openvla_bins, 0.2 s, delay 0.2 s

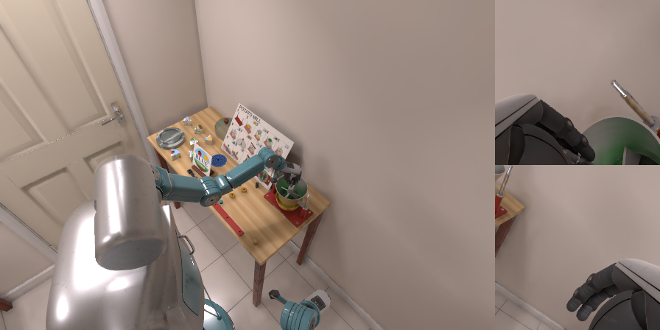R 191 436 844, -3 65 76, 84 -40 38, 40, tips 16 20 124, 24 75 125, 7 75 125. L 204 77 1278, 8 62 78, -97 22 -7, 0, tips 15 -38 124, 23 -54 125, 6 -52 126. Base. Camera 1211, 0 -66 -75

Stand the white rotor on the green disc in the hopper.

128 128 128 128 128 128 107 128 128 128 128 128 128 128 128 128 128 131 131 128 128 128 0 128 128 128 128 128 128 128 128 128 128 128 128
